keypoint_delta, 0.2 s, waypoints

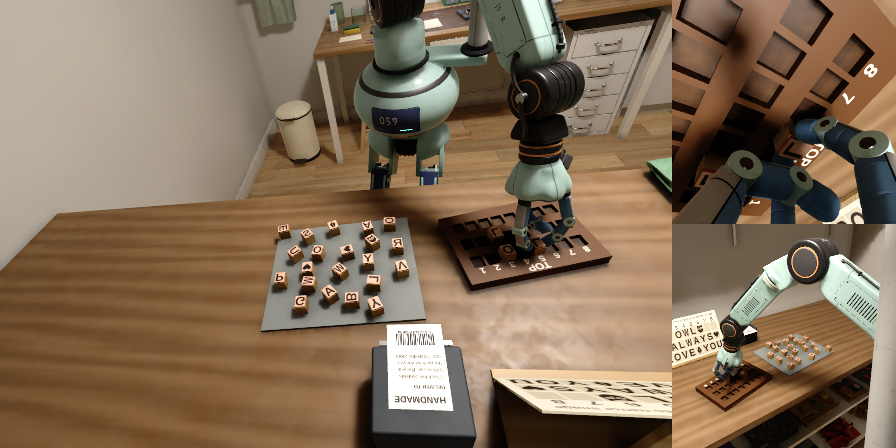R 269 499 426, 2 96 -29, 17 -29 -94, 27, tips 0 28 103, 16 9 146, -15 8 146. Camera 1356, -12 68 72, 98 17 0

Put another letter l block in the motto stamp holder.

R500500500498504512502496488t500500499i509505498m492505498
